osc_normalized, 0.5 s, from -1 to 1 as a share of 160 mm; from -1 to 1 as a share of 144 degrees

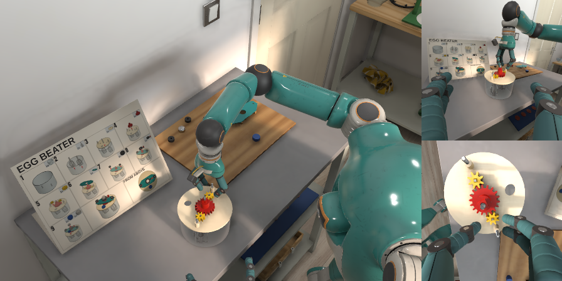R 491 -94 147, 1 -3 -100, 82 -58 2, 35, tips 0 -26 145, 12 25 147, -12 25 146. L 453 196 198, 36 -93 -7, -93 -37 0, 126, tips 0 75 145, 12 -74 147, -12 -74 147. Base. Camera 457 701 1170, 3 -69 -72, -100 -4 0

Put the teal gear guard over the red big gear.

[0.001, 0.000, 0.079, 0.000, 0.000, 0.000, 0.45, 0.000, 0.000, 0.000, 0.000, 0.000, 0.000, 0.000, 0.000, 0.000, 0.000, 0.000, 0.000, 0.000, 0.000, 0.000, -1.00, 0.000, 0.000, 0.000, 0.000, 0.000, 0.000, 0.000, 0.000, 0.000, 0.000, 0.000, 0.000]
